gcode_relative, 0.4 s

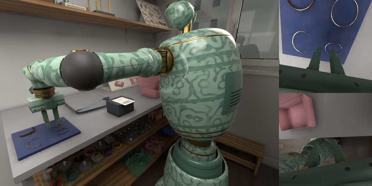R 375 -382 188, 14 41 -90, 26 -89 -36, 30. L 306 622 64, 1 -1 -100, 17 -98 1, 22. Base. Camera -297 627 338, 76 -58 -30, -61 -79 -2

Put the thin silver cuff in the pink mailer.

T2 G91 G1 X-5.6 Y-0.1 Z-40.2
